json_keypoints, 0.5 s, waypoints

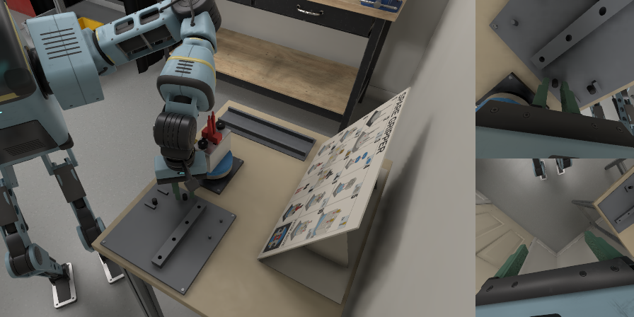R 429 -54 1186, 0 0 -100, 0 100 0, 110. L 411 391 880, 0 0 -100, -30 -95 0, 23. Base. Camera 904 254 1554, -59 34 -74, 47 88 3
{"right": {"points": [428.8, -54.5, 1306.0, 428.7, -119.4, 1186.0, 428.9, 10.6, 1186.1]}, "left": {"points": [411.3, 391.8, 1000.5, 404.6, 370.7, 880.6, 417.5, 411.9, 880.4]}, "base": [0.0, 0.0, 0.000]}

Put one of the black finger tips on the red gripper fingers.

{"right": {"points": [428.5, -54.6, 1306.1, 428.5, -119.5, 1186.0, 428.6, 10.5, 1186.2]}, "left": {"points": [410.7, 391.1, 997.2, 408.1, 381.4, 877.2, 414.1, 400.7, 877.2]}}
